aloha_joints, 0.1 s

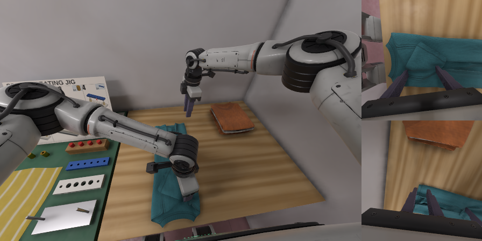R joints 103 11 -120 56 -62 71 121, 604 -99 872, 4 8 -100, -99 -11 -5, 32. L joints 90 4 -109 110 82 -73 30, 297 -33 778, 2 1 -100, 98 20 2, 92. Torso joints 314. Base. Head -7 46. Camera 150 -10 1284, 69 -8 -72, -12 -99 0
[1.572, 0.062, -1.908, 1.928, 1.429, -1.268, 0.520, 0.72, 1.794, 0.198, -2.089, 0.982, -1.077, 1.239, 2.111, 0.25, 0.314, 0.000, 0.000, 0.000, -0.121, 0.800]

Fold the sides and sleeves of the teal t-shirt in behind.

[1.582, 0.067, -1.896, 1.937, 1.444, -1.277, 0.518, 0.72, 1.794, 0.198, -2.089, 0.982, -1.077, 1.239, 2.111, 0.25, 0.314, 0.000, 0.000, 0.000, -0.120, 0.800]
